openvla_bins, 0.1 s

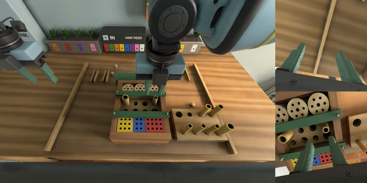R 51 -3 347, 0 60 80, 100 1 -1, 30. L -319 -42 372, 1 60 80, 100 0 -1, 61. Base. Head 0 53. Camera 437, 0 -60 -80

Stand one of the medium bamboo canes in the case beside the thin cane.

146 131 129 128 128 128 69 128 128 128 128 128 128 141 128 128 128 128 128
